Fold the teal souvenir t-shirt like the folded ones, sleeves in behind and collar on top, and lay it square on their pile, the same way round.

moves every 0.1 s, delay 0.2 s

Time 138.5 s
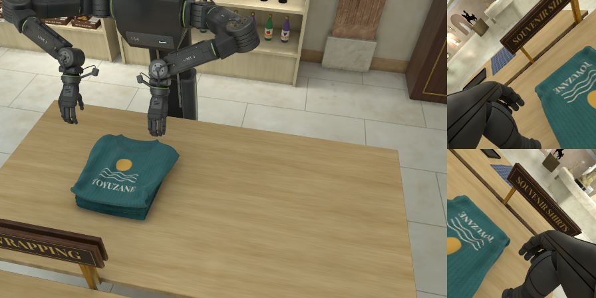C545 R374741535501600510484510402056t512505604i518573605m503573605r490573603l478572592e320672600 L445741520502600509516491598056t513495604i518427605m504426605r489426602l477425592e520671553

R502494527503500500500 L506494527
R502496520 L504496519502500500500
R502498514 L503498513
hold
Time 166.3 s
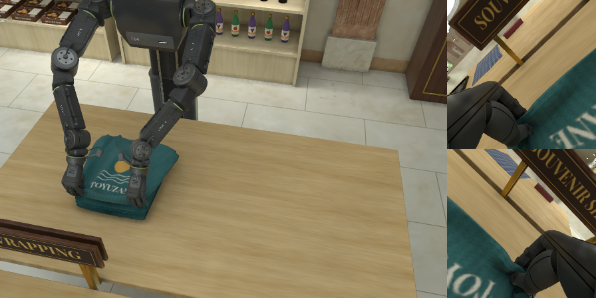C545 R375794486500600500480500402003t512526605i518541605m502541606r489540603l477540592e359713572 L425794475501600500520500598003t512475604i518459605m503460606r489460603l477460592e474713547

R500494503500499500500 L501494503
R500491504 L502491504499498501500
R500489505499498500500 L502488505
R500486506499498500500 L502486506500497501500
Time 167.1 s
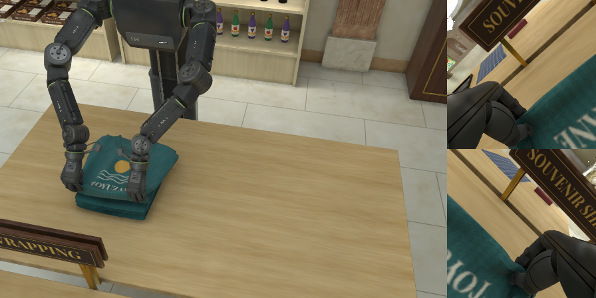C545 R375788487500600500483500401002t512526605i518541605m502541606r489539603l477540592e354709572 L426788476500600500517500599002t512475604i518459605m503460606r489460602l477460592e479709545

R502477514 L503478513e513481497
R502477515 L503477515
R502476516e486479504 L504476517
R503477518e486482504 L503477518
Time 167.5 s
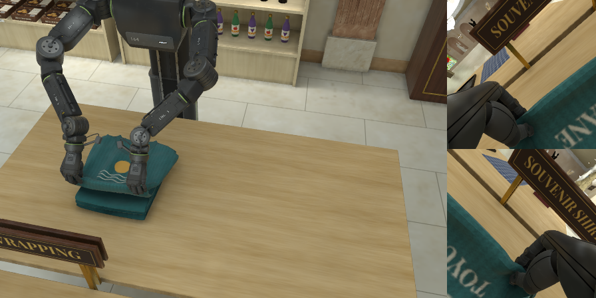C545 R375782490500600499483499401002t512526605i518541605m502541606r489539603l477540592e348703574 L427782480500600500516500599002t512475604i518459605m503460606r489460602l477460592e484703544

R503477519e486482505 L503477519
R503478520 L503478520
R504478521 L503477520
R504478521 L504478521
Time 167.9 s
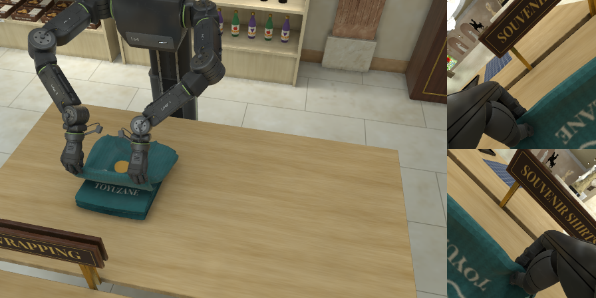C545 R376774496500600499483499401002t512526605i518541605m502541606r489539603l477540592e343697576 L428774485500600500516500599002t512475604i518459605m503460606r489460602l477460592e490696543

R504478521 L504478521
R504478521 L503478521
R503478521 L503478521
R504478521 L503478521
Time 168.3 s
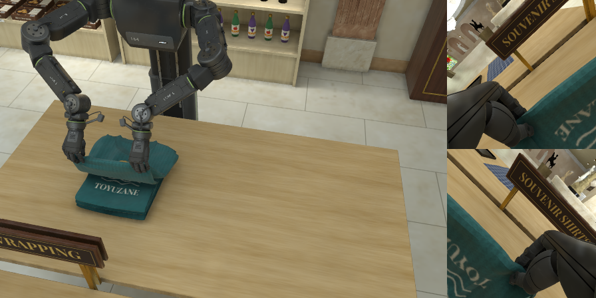C545 R378767502500600499483499401002t512526605i518541605m502541606r489539603l477540592e338692579 L429767492500600500516500599002t512475604i518459605m503460606r489460602l477460592e496691543

R503477520e491484507 L503478520e509483503
R503477520 L503477520
R503477519 L504477519
R503477519 L503477519500500500500
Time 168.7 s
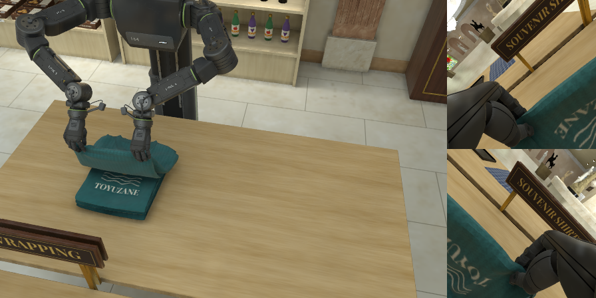C545 R379759509500600499483499401002t512526605i518541605m502541606r489539603l477540592e333687582 L430759498500600500516500599002t512475604i518459605m503460606r489460602l477460592e501686544

R503477519500500500500 L503477519
R504476519 L503477519499500500500
R503477520499500500500 L503476520
R503477520 L504476520
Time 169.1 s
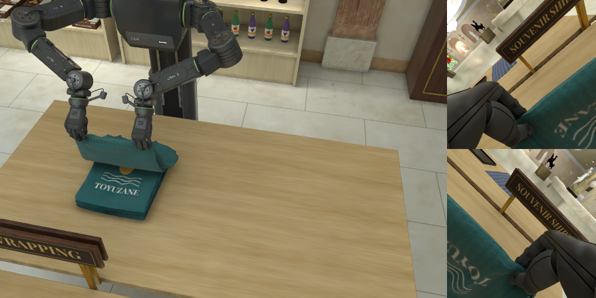C545 R380752515500600499483499401002t512526605i518541605m502541606r489539603l477540592e330682585 L432752504500600499516501599002t512475604i518459605m503460606r489460602l477460592e504681546

R503477520e495485508 L503476520
R504476520 L503477520
R504476520 L503477519499500500500e507484506
R503476519500500500500 L503476519
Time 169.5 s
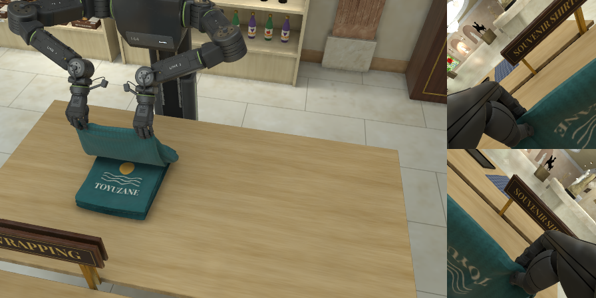C545 R382744521500600498484498401002t512526605i518541605m502541606r489539603l477540592e327678589 L433744510499600498516502599002t512475604i518459605m503460606r489460602l477460592e508677547

R503476518499500500500 L503475518
R503476516 L503475517e504481507
R503476515 L502476515e502476508
R502475512499500501500 L502475512499500500500e501476508
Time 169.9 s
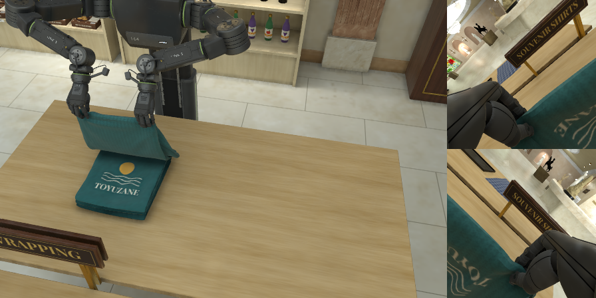C545 R383736527500600497483497401002t512526604i518541605m502541606r489539603l477540592e326673592 L434736516499600497516503599002t512475604i518459605m503460606r489460602l477460592e511672549

R502474511 L502475511e502480508
R501473509 L502474509e501479509
R501474508 L502474508499500500500e500476511
R501473506499500500500 L501472506e500478511
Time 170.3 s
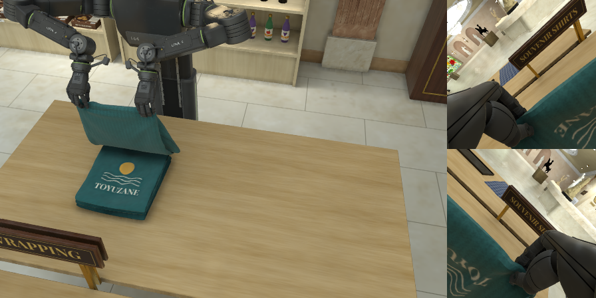C545 R384728531499600496483496401002t512526604i518541605m502541606r489539603l477540592e324669595 L435728520499600496516504599002t512475604i518459605m503460606r489460602l477460592e512664552

R501472506e501482508 L501472506499500500500e501482510
R501472506e503477509 L501472505499500500500e502485509
R501472505499500500500e503478509 L501472505e501482511
R502474504e503483508 L501473504499500500500e499479512
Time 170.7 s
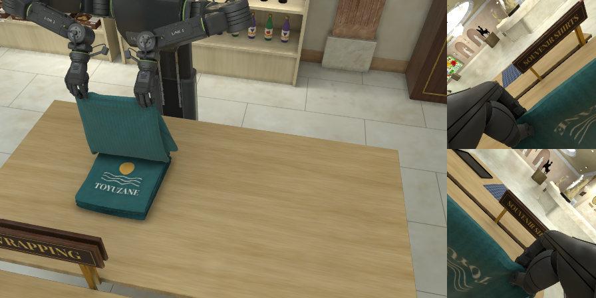C545 R384719533499600495483495401002t512526604i518541605m502541606r489539603l477540592e324665598 L435719522499600495516505599002t512475604i518459605m503460606r489460602l477460592e513657556

R501475504499500500500e503483508 L501475504e499481512
R501477503e504483508 L500477503499500500500
R500479503499500501500e504483508 L500480503
R501482502e503488506 L501482502
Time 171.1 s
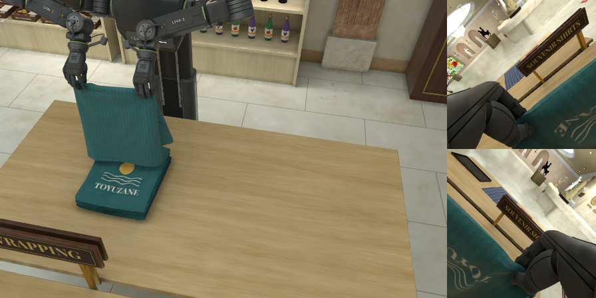C545 R384710534499600494484494402002t512526604i518541605m502541606r489539603l477540592e325658601 L436710523499600494516506599002t512475604i518459605m503460606r489460602l477460592e513650560

R501484502499500500500e502492505 L501484502
R501487501m503487493 L501487501499500500500
R500490501 L500489502
R500493501 L500493502
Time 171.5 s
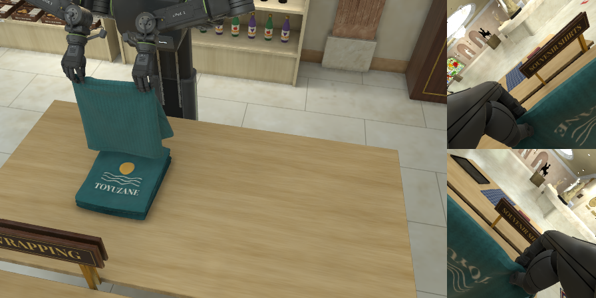C545 R385705534499600493484493402002t512526604i518541605m502541606r489539603l477540592e326653603 L436705523499600494516506599002t512475604i518459605m503460606r489460602l477460592e514648562

R500495502 L500495501
hold
hold
hold
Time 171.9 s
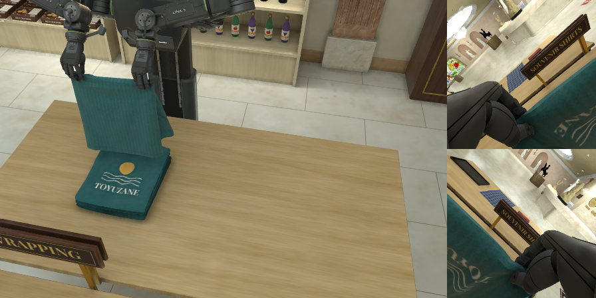C545 R384702534499600493484493402002t512526604i518541605m503541607r489539603l477540592e327652604 L436702523499600493516507598002t512475604i518459605m503460606r489460602l477460592e514647563

R500499501
hold
hold
hold
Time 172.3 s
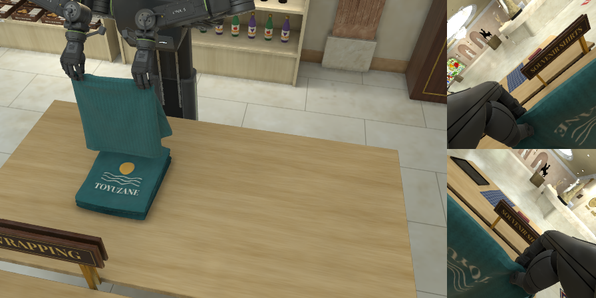C545 R384702534499600493484493402002t512526604i518541605m503541607r489539603l477540592e326652604 L436702523499600493516507598002t512475604i518459605m503460606r489460602l477460592e514647563

B500502500
B501507500
B502514500
B503522500
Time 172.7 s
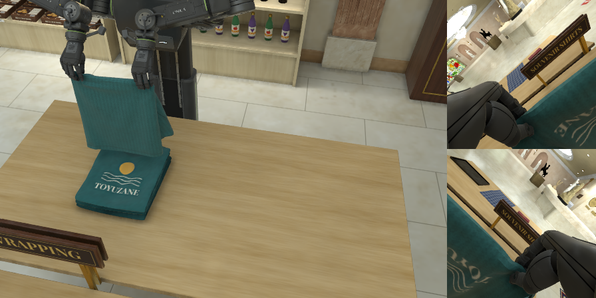C545 R385702534499600493484493402002t512526604i518541605m503541607r489539603l477540592e327652604 L436702523499600493516507598002t512475604i518459605m503460606r489460602l477460592e515647563

B504529501
B505535501
B506541501
B507547500
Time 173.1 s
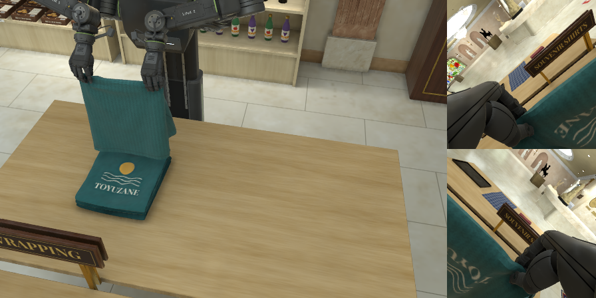C545 R394702530499600493484493402002t512526604i518541605m503541607r489539603l477540592e335652601 L446702519499600493516507599002t512475604i518459605m503460606r489460602l477460592e523647560

B508552500
B508556501
B508560501
B509564501
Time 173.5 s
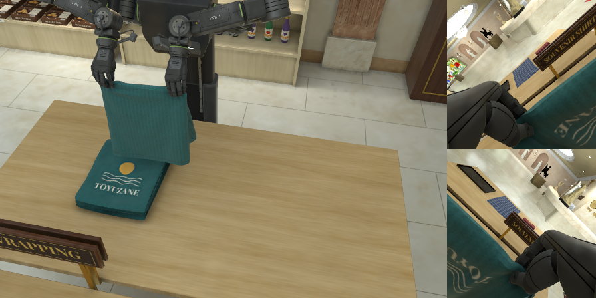C545 R414702523499600493484493402002t512526604i518541605m503541607r489539603l477540592e354652594 L465702512499600493516507599002t512475604i518459605m503460606r489460602l477460592e542647553

B509566501
B509567501
B510568501
L500499502 B510568501
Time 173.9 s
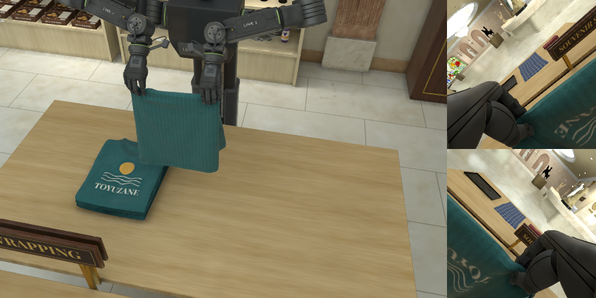C545 R441702513499600493484493401002t512526604i518541605m503541607r489539603l477540592e380652584 L493702503499600493515507599002t512475604i518459605m503460606r489460602l477460592e568647544

B510567501
B509566501
B509564501
B508561501
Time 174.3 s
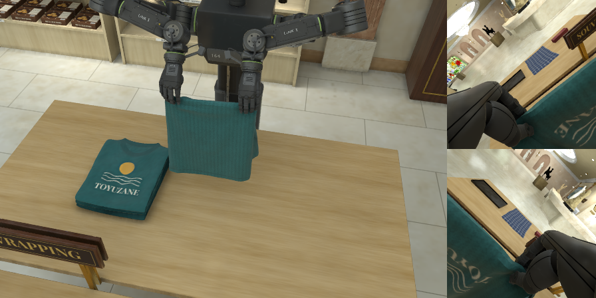C545 R470702503499600493485493401002t512526604i518541605m503541607r489539603l477540592e407652574 L521702492499600493515507599002t512475604i518459605m503460606r489460602l477460592e596647534

B508557501
B508552500
B507547500
B506542501
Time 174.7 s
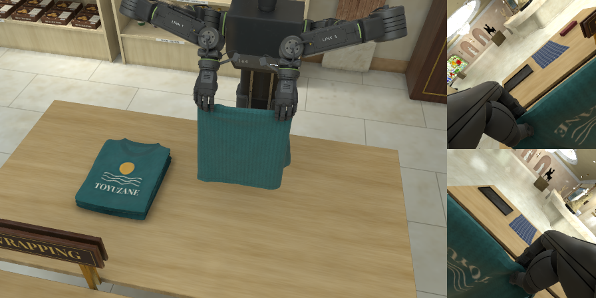C545 R495702494499600493485493401002t512526604i518541605m503541607r489539603l477540592e433652565 L546702484499600493515507599002t512475604i518459605m503460606r489460602l477460592e621647526

B505536501
B504529500
B503522500
B502515500
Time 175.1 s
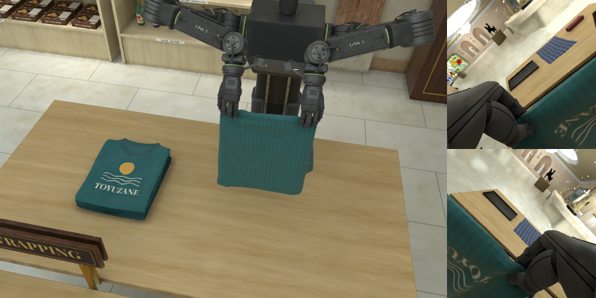C545 R512702488499600493485493401002t512526604i518541605m503541607r489539603l477540592e451652558 L563702478499600493515507599002t512475604i518459605m503460606r489460602l477460592e639647519

B501508500
hold
hold
R499499502
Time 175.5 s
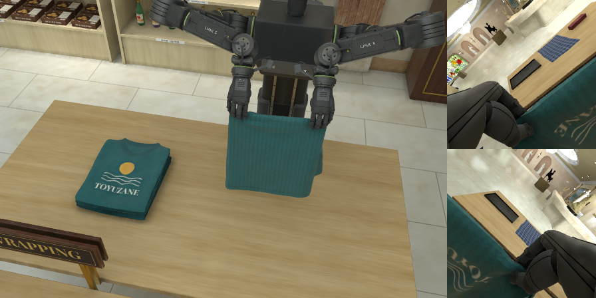C545 R517702486499600493485493401002t512526604i518541605m503541607r489539603l477540592e457652556 L568702476499600493515507599002t512475604i518459605m503460606r489460602l477460592e646647517

hold
hold
hold
hold
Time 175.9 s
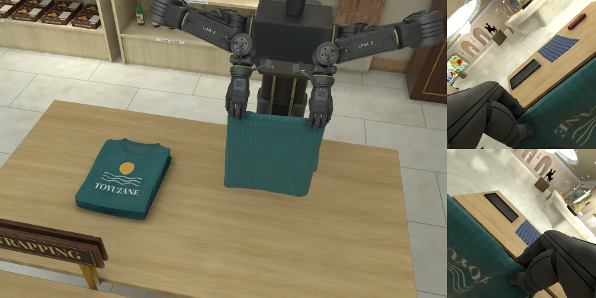C545 R516702487499600493485493401002t512526604i518541605m503541607r489539603l477540592e457652556 L567702476499600493515507599002t512475604i518459605m503460606r489460602l477460592e646647517

hold
hold
hold
hold
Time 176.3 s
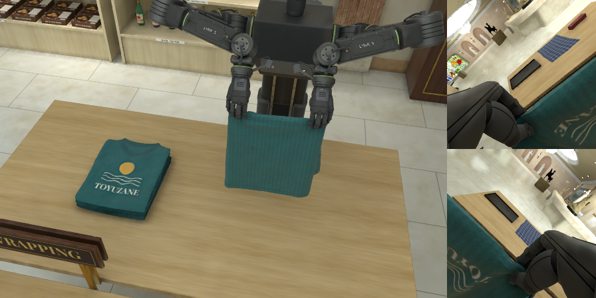C545 R516702486499600493485493401002t512526604i518541605m503541607r489539603l477540592e457652556 L567702476499600493515507599002t512475604i518459605m503460606r489460602l477460592e646647517

hold
hold
hold
hold
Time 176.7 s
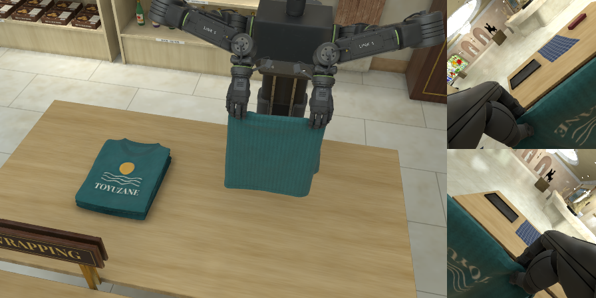C545 R516702486499600493485493401002t512526604i518541605m503541607r489539603l477540592e457652556 L567702476499600493515507599002t512475604i518459605m503460606r489460602l477460592e646647517

hold
hold
hold
hold
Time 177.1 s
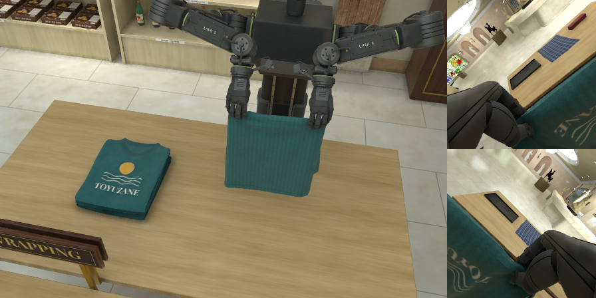C545 R516702486499600493485493401002t512526604i518541605m503541607r489539603l477540592e457652556 L567702476499600493515507599002t512475604i518459605m503460606r489460602l477460592e646647517

hold
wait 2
R500499500 L500499500
R500499498 L500499498
R499500494499500500500 L499500494499500500500
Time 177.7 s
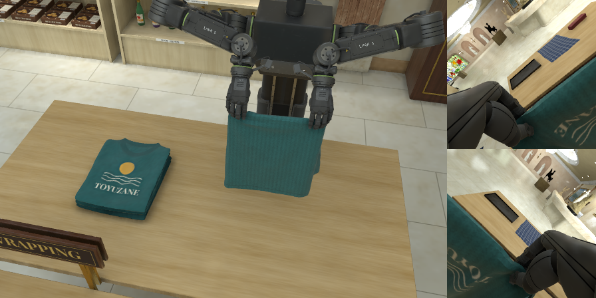C545 R516702486499600493485493401002t512526604i518541605m503541607r489539603l477540592e457652556 L567702476499600493515507599002t512475604i518459605m503460606r489460602l477460592e646647517

R499500490498501500500 L499500490498500500500
R498500485497501500500 L498500484497501500500
R497500480496501501500 L497500480496501501500
R496501476496501501500 L496500476496501501500
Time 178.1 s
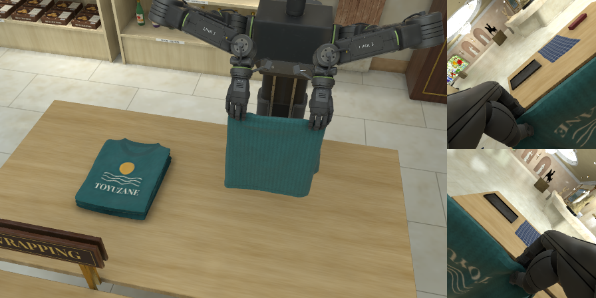C545 R516702484499600492485492401002t512526604i518541605m503541607r489539603l477540592e458653555 L567702474499600492515508599002t512475604i518459605m503460606r489460602l477460592e645647516

R496501473495501501500 L496501473495501501500
R496502471495501501500 L496502470495501501500e490506491
R495502470495501501500 L496502469494501500500
R496503470495501500500e509504487 L495503470494501500500
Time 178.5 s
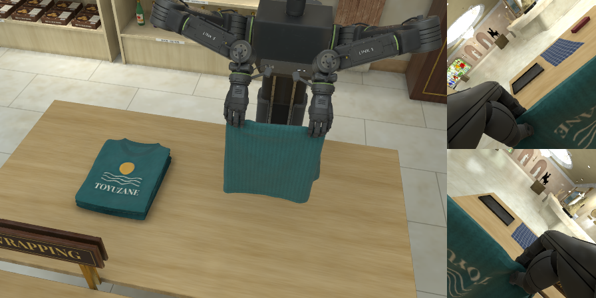C545 R514703477498599488484488402002t512527604i518541605m503541607r489539603l477540592e459654552 L565703466498599488516512598002t512474604i518459605m503460607r489460602l477460592e643649514

R495503470494501500500e510504487 L495503470494501501500
R496503470494501501500 L496504470495502501500
R495504470494501501500 L496504470495502501500
R495504470495501501500 L496504470495501501500
